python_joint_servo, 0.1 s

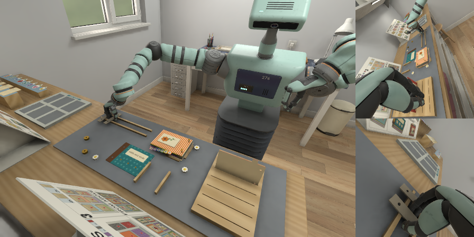R joints 87 91 -89 87 -145 99 -98, 523 -573 845, 0 -2 -100, 0 -100 2, 19, tips 13 24 105, 18 55 105, 4 55 105. L joints -4 134 47 127 149 -50 13, 384 126 1053, 0 0 -100, -54 84 0, 0, tips 12 -34 104, 18 -42 105, 4 -41 105. Torso joints 150. Base. Camera 979 37 1345, -72 -38 -58, -48 88 2
right.servo_j([1.523, 1.583, -1.558, 1.512, -2.526, 1.723, -1.711])
right.gripper.move(0.019)
right.move_thumb(0.013, 0.024, 0.105)
right.move_index(0.018, 0.055, 0.105)
right.move_middle(0.004, 0.055, 0.105)
left.servo_j([-0.072, 2.333, 0.821, 2.222, 2.593, -0.873, 0.219])
left.gripper.move(0.000)
left.move_thumb(0.012, -0.034, 0.104)
left.move_index(0.018, -0.042, 0.105)
left.move_middle(0.004, -0.041, 0.105)
torso.move(0.150)
base.move(0.000, 0.000, 0.000)

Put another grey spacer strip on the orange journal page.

right.gripper.move(0.017)
right.move_thumb(0.013, 0.027, 0.104)
right.move_middle(0.004, 0.054, 0.105)
left.move_thumb(0.013, -0.038, 0.103)
left.move_index(0.018, -0.039, 0.104)
left.move_middle(0.004, -0.040, 0.104)
